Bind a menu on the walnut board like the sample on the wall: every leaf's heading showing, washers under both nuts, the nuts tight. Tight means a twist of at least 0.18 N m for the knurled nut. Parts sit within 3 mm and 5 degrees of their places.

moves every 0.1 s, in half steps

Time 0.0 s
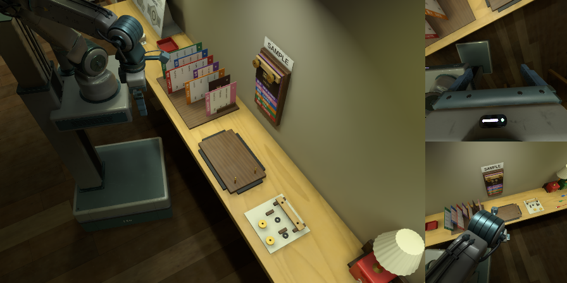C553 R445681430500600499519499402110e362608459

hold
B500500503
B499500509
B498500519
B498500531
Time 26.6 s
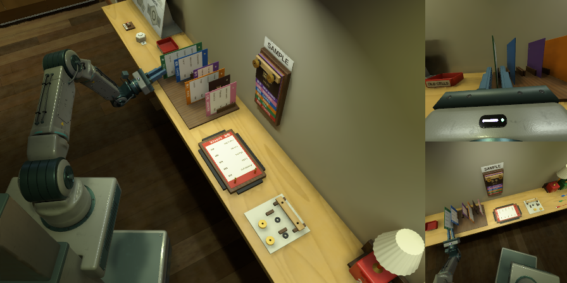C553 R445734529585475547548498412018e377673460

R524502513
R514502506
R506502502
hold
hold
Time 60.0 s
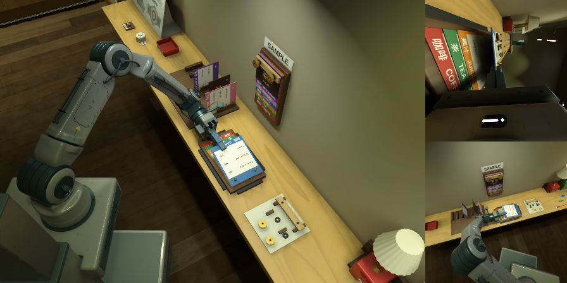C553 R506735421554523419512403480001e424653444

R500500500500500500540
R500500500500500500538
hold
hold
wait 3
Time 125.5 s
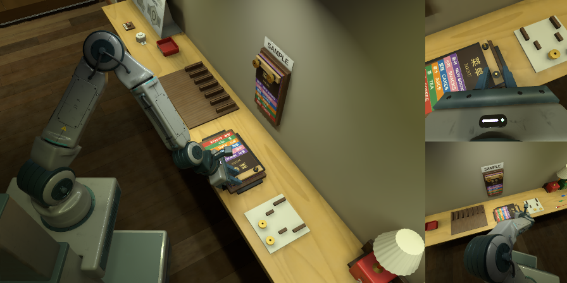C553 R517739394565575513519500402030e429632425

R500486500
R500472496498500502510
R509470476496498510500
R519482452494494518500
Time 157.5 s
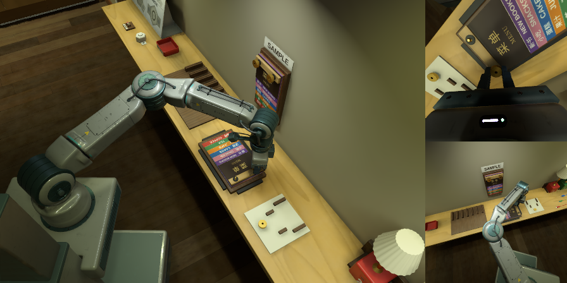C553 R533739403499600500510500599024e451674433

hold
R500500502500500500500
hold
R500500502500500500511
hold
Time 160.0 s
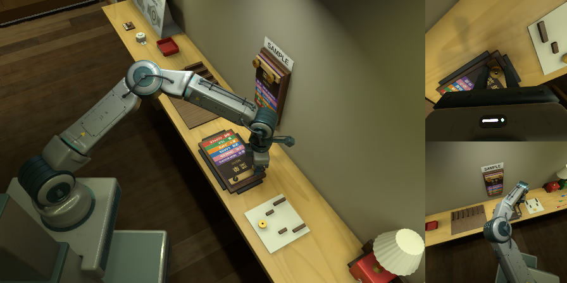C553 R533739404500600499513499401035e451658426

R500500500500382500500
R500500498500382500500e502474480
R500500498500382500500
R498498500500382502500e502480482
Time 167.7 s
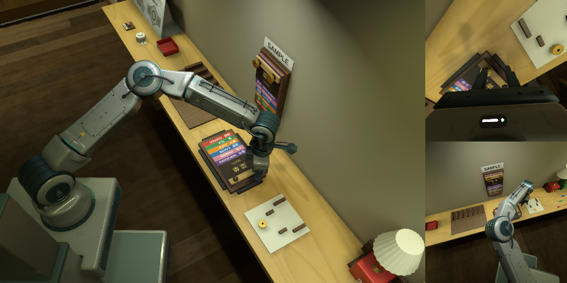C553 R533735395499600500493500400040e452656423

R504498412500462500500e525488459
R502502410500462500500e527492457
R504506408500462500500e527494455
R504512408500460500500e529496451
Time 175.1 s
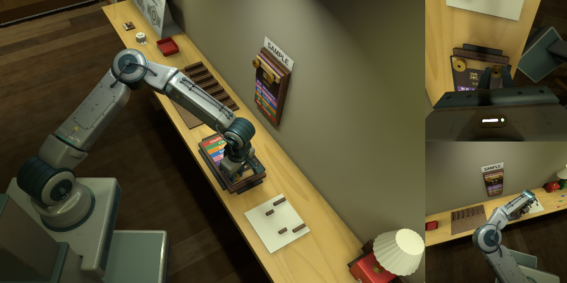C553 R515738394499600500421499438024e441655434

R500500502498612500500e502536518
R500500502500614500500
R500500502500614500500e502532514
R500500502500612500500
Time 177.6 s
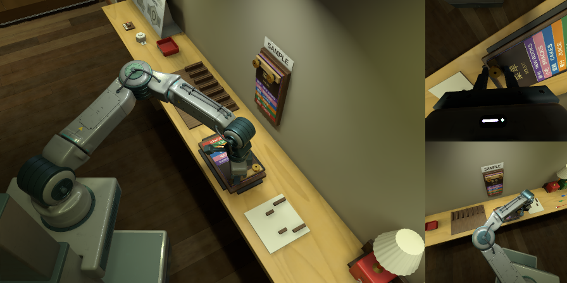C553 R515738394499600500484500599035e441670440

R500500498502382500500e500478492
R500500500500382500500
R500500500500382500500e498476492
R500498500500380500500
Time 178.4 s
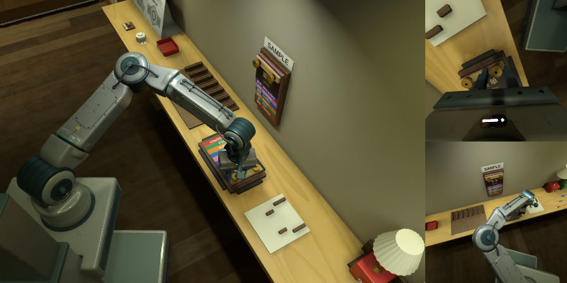C553 R515738394499600500403499477035e441659436

R500500500500382500500e498472486
R500500500500382500500
R500500500500380500500e500470482
R500498498500380500500
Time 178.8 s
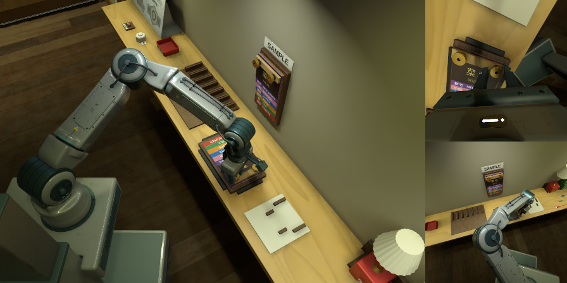C553 R515738394499600500451499413035e441653432

R500500498500382500500e500470480
R500500500502382500500
R500500500502382500500e501468476
R500498498500382500500
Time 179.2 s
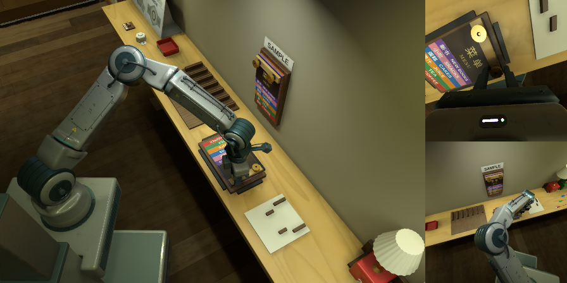C553 R515738394499600500531500405035e441646428

R498500500500382500500
R500500500500382500500e503468470
R500500498500382500500
R500500500500382500500e503472470
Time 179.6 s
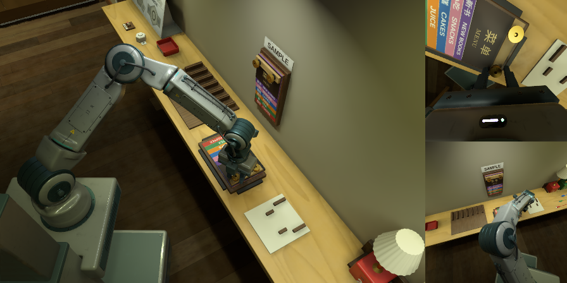C553 R515738394499600499591501458035e442640422

R500500500502382500500
R500500500502382500500e503472464
R500500498500382500500
R498500500500390500500
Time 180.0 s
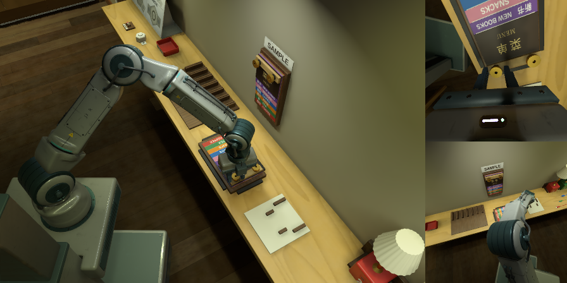C553 R515738394499600500593501538035e443634414

R500498500500428500500
R500498500500470500500
R500500502500494500500
R498500500500500500465
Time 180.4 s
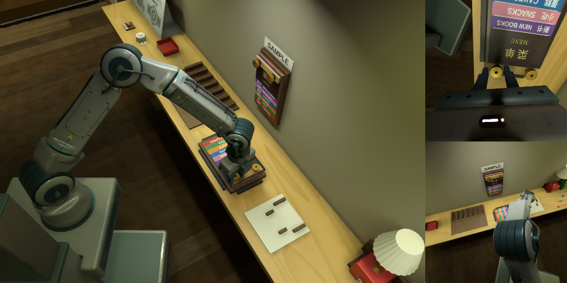C553 R515738394499600499575501566035e443632411

Re500504506
R500500500
R500500500
R500500500500508500500
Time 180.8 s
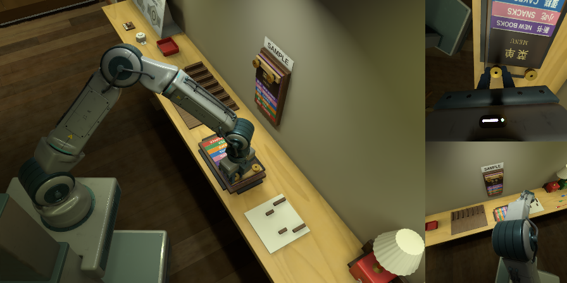C553 R515738394499600500576501565025e443632411

R500500500500546500500
R500500500500588500500e495518530
R500500500500612500500
R500500500498618500500
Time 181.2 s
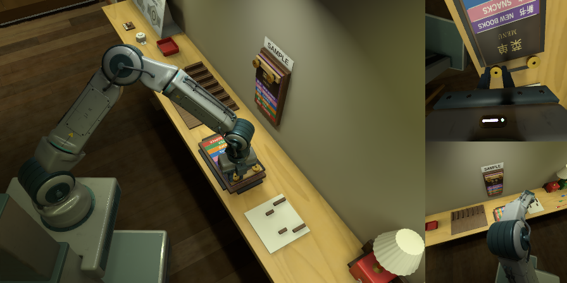C553 R515738394499600500598501521025e443635416

R500500502498618500500e495532540
R500500502498618500500
R500500502500618500500e495536538
R500500500500618500500
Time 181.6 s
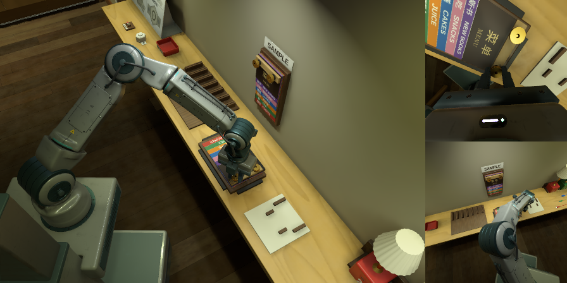C553 R515738394499600500582501443024e442642423

R500500500500618500500
R500500500498618500500e497536532
R500500500498620500500
R500500500498620500500e499538528
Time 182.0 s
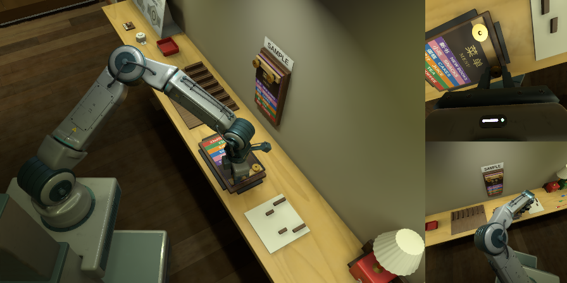C553 R515738394499600500524500403024e441648429

R500500500500618500500
R500500500500618500500e499536524
R500500500498618500500
R500500500498618500500e500536520
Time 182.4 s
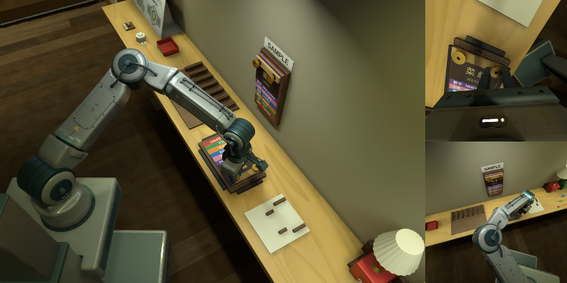C553 R515738394499600500437499422024e441655434

R500500500498618500500
R500500500498618500500e502534516
R500500500500618500500
R500500500500618500500e502534514
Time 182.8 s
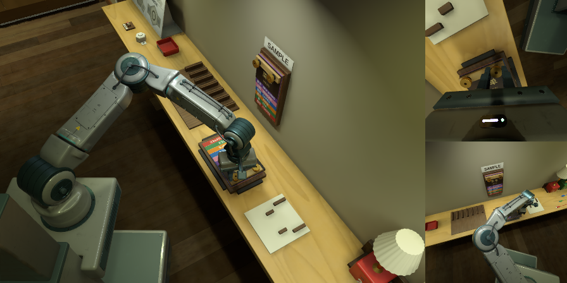C553 R515738394499600500400499493024e441661437

R500500500500620500500
R498500500498620502500e502532512
R498500502500618502500
R498500502498618502500e500528510
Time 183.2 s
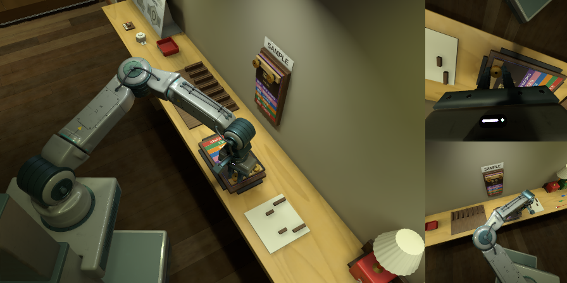C553 R515738394499600500427499569024e441667439

R498500502500618500500
R498500502500618500500e500526508
R498500502500618500500
R498500502500612500500e502524506
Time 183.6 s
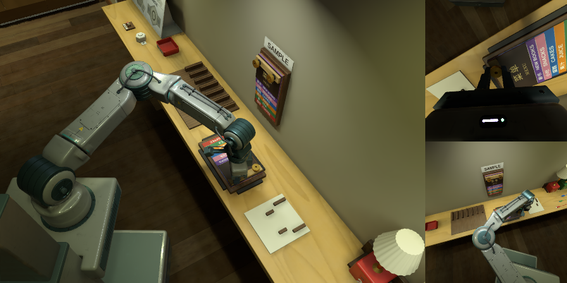C553 R515738394499600500501500600024e441672440

R498500502500574500500
hold
hold
R498500502500500502500
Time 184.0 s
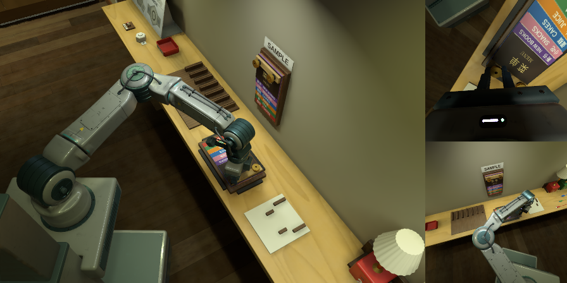C553 R515738394499600500533500594024e441674441

hold
hold
hold
R498500502500498500511
hold
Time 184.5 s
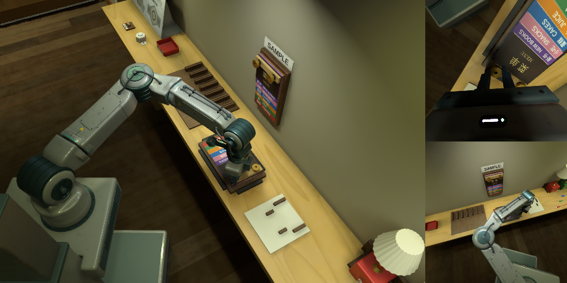C553 R515738394499600500533500594024e442674441

hold
R500500500
R500500500500476500500
R500500500500432500500e500488496
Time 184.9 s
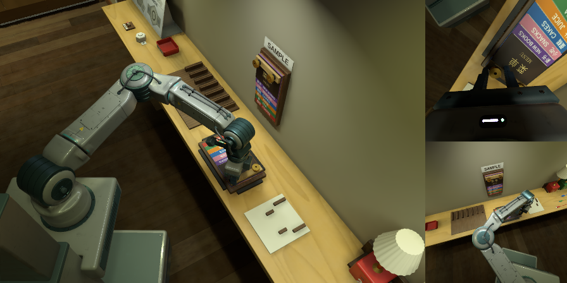C553 R515739394499600500528500596035e441673441

R500500498500396500500
R502500498500382500500e500480494
R500498498500382500500
R500500500500382500500e500480494
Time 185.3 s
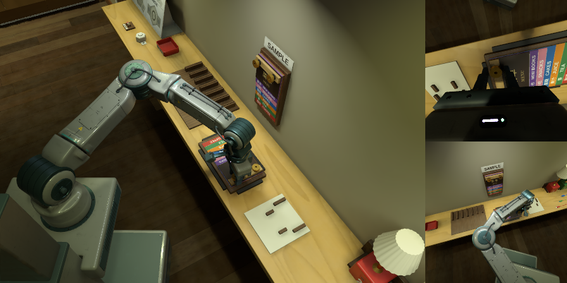C553 R515739394499600499454500589035e441669440

R498500502502382500500
R500500500502382500500e500480492
R500498500502382500500
R500500498500382500500
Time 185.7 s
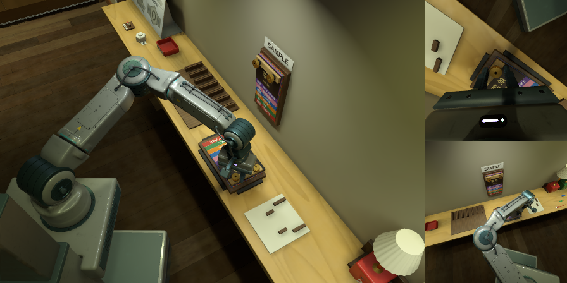C553 R515739394499600500404499528035e441664438

R500498500500380500500e498470488
R500498500500380500500
R500500500500382500500e498474488
R500498500502382500500
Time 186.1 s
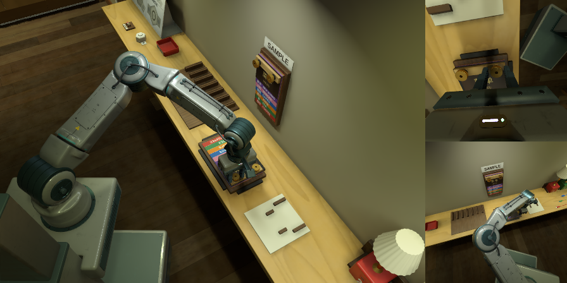C553 R515738394499600500415499448035e441658435

R500500498500382500500e500470484
R500498500500382500500
R500500500500382500500e500470482
R500500500502382500500
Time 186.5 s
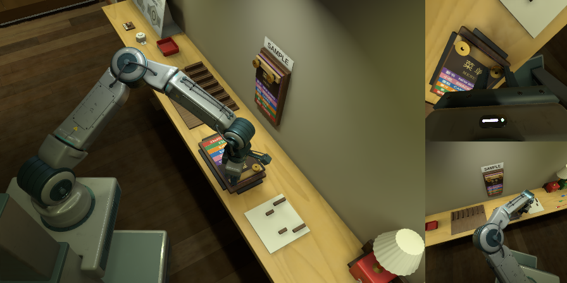C553 R515738394499600499480499402035e441651431

R500500498502382500500e500470478
R500498500500382500500
R500498498500382500500
R500498500500382500500e501466470
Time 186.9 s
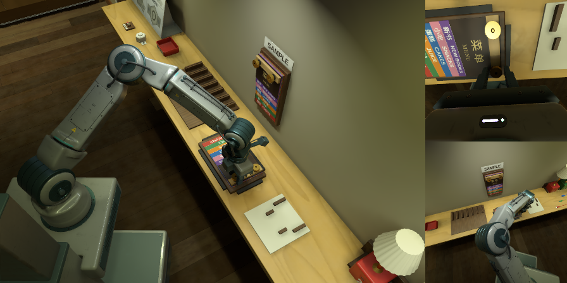C553 R515738394499600500558500419035e441645426

R500500498500382500500
R498500502500382500500e501470470
R500500500502382500500
R500500498502382500500e505472466
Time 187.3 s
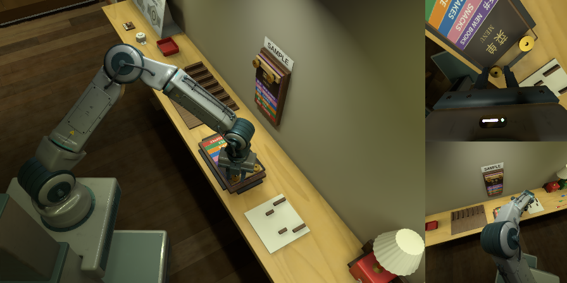C553 R515738394499600500599501487035e442638419

R500498498500382500500
R498498500500382500500
R500498500500406500500e503480470
R500500498502450500500
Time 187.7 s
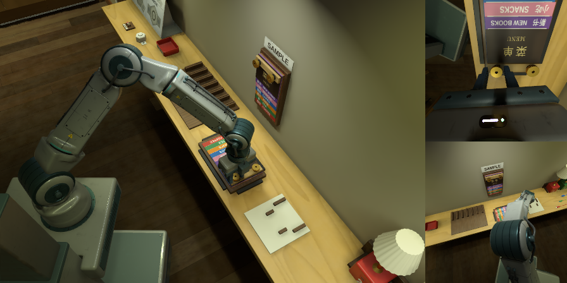C553 R515738394499600500580501560035e443633412

R500500502500484500500
hold
R500500500500500500465
hold
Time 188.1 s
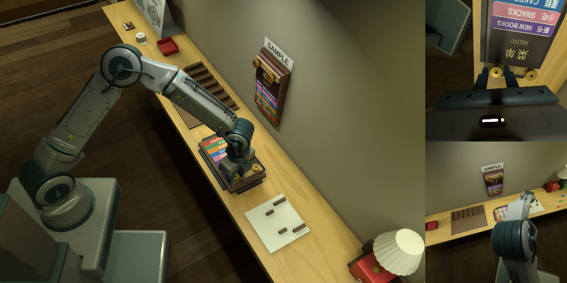C553 R515738394499600500575501566033e443633412

hold
hold
R500500500500526500500
R500500500500570500500e497516526
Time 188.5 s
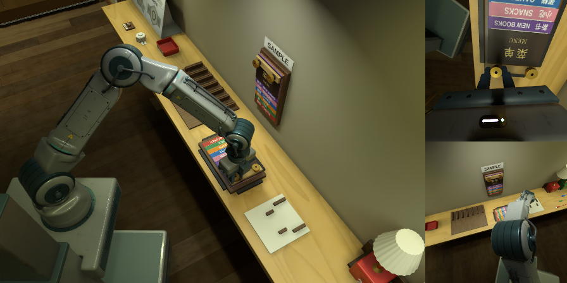C553 R515738394498600500582501557025e443633412

R500500500498604500500
R500500500498616500500
R500500500498618500500e495530540
R500500500498618500500
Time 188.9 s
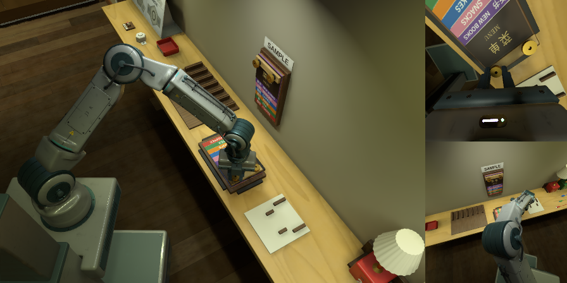C553 R515738394499600500598501480025e442638419

R500500500498618500500e495536538
R500500500500618500500
R500500500500618500500e497536534
R500500500498618500500
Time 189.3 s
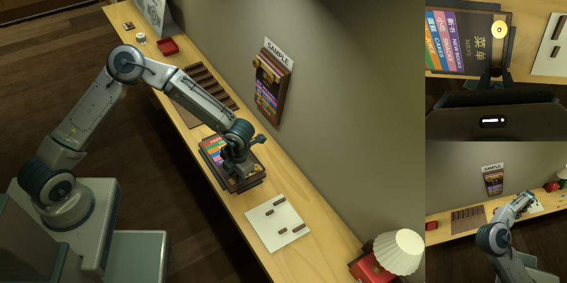C553 R515738394499600500552501415025e441645426

R500500500498618500500
R500500500498618500500e497536526
R500500500500618500500
R500500500500618500500e499538524
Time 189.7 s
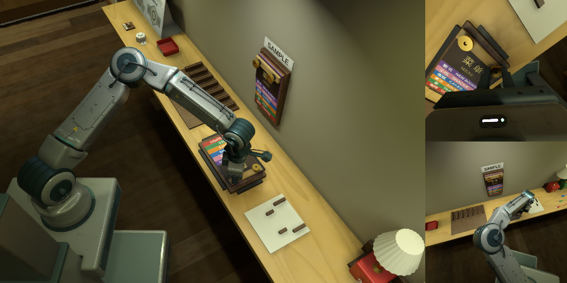C553 R515738394499600500474500404025e441651431

R500500500498620500500
R500500500498620500500e500536522
R500500500498618500500
R500500500498618500500e502534516
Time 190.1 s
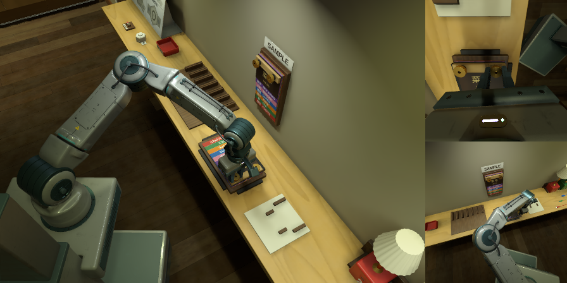C553 R515738394499600500411499454025e441658435

R500500500498618500500
R500500500500618500500e502534514
R500500500500618500500
R498500500500618500500e502528510
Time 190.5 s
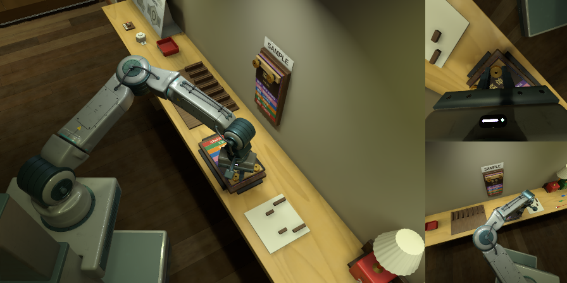C553 R515738394499600500403499524025e441664438

R498500500498620500500
R498500500498620502500e502532510
R500500502500618502500
R500500502500618500500e500524508
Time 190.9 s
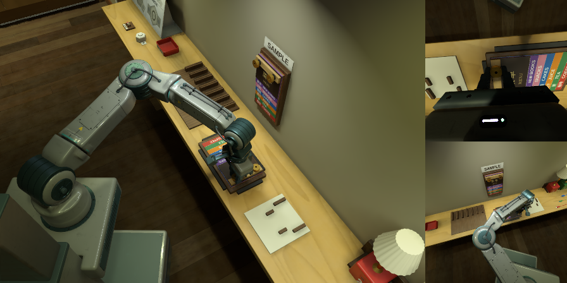C553 R515738394498600500461500592025e441670440

R498500502500618500500
R498502502498618500500e502526506
R498502502500594500500
R498500502500552500500
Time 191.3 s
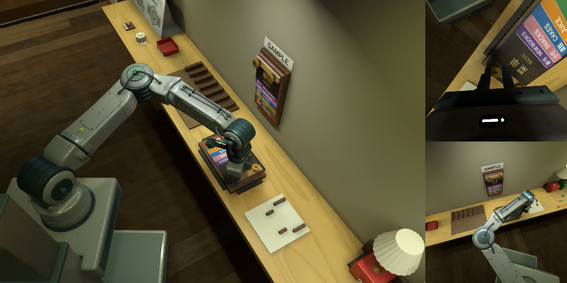C553 R515738394499600500531500595024e442674441

hold
hold
hold
R498500502500498502511
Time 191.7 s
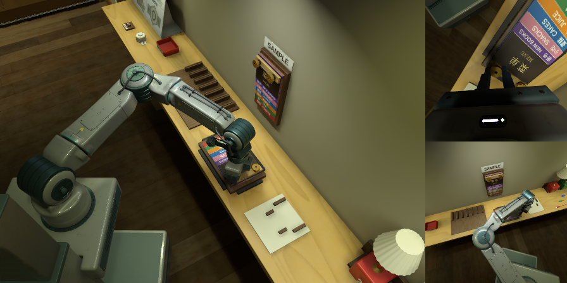C553 R515738394499600500534500594027e442674441

hold
hold
R500500500
R500500500500476500500
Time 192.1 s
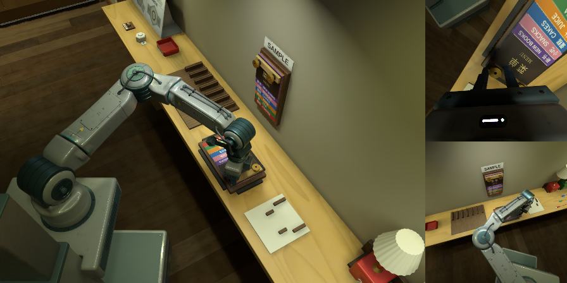C553 R515739394498600500532501595035e442674441

R500500500500432498500e498492500
R500500498500396498500
R500500498500382500500e500480494
R500500500502382500500e502480492
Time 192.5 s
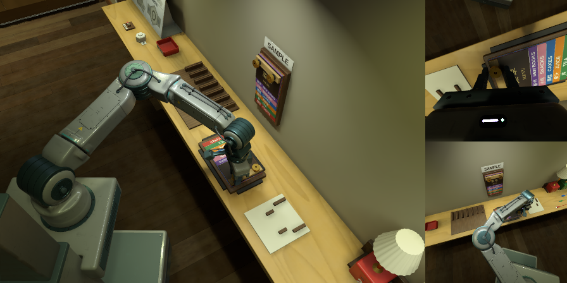C553 R515739394499600499464500593035e441670440

R500500500502382500500
R500500502500382500500e498476494
R500500500500382500500
R500500500500382500500e498476492
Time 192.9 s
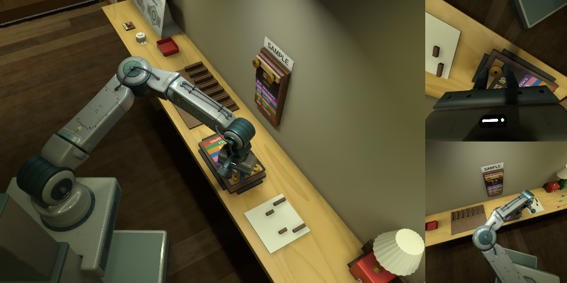C553 R515739394499600500407499537035e441666439

R500498498502382500500
R500498500500380500500e498476490
R500498498500380500500
R498502500500382500500e498474488
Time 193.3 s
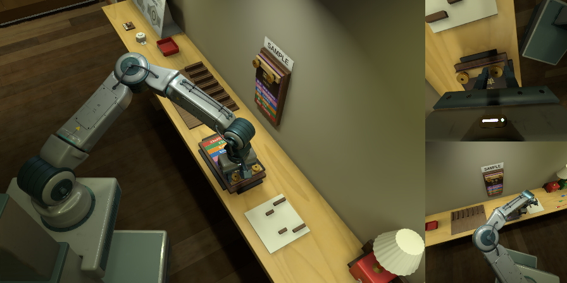C553 R515739394499600499410499457035e441660436

R500500500502382500500
R500500500500382500500e502472484
R500498500500382500500
R500500498500382500500e500470482
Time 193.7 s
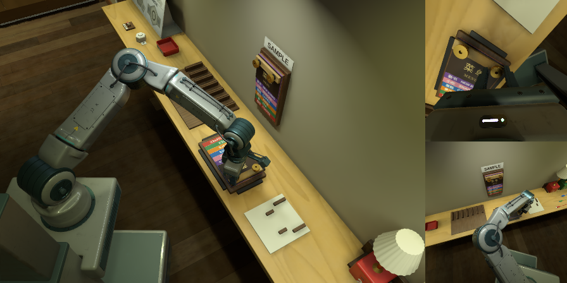C553 R515739394499600499470499405035e441654433

R500498498502382500500
R500498500500382500500e500470478
R500500500500382500500
R500502500500382500500e503470476
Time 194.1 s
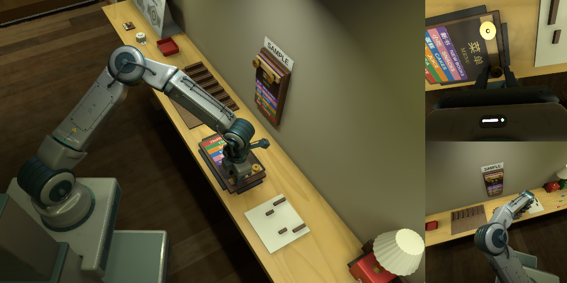C553 R515739394499600500549500413035e441647428

R500498500502382500500
R498498500500382500500e503468472
R500500498500382500500
R500500500500382500500e503472468
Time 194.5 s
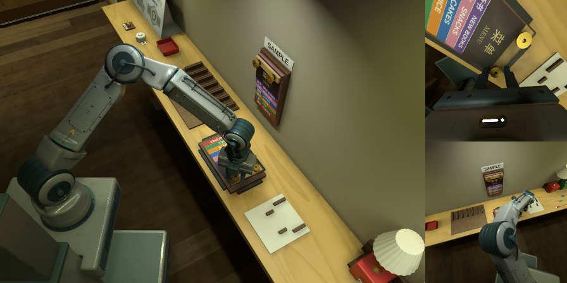C553 R515739394499600500594501467035e442641422

R500500500502382500500
R500500500502382500500e503472466
R500500498500382500500
R500498498500406500500
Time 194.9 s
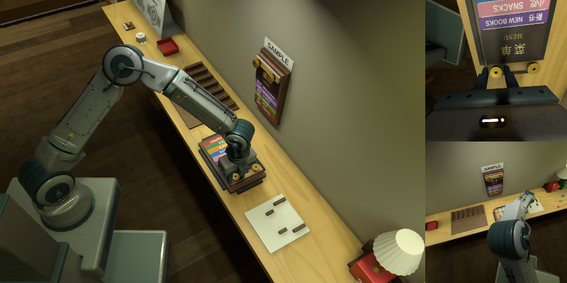C553 R515739394499600500583501555035e443635415

R500498500500448500500
hold
hold
R500500500500502500465
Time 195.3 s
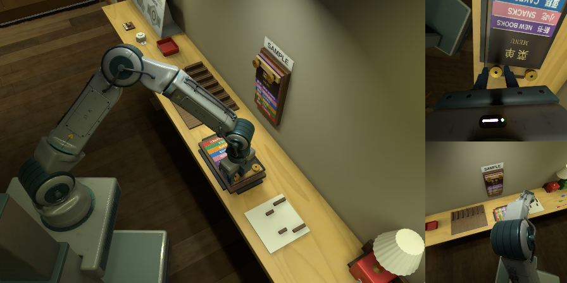C553 R515739394499600500575501566035e443633412

hold
hold
hold
R500500500500524500500e498508512
R500500500500568500500
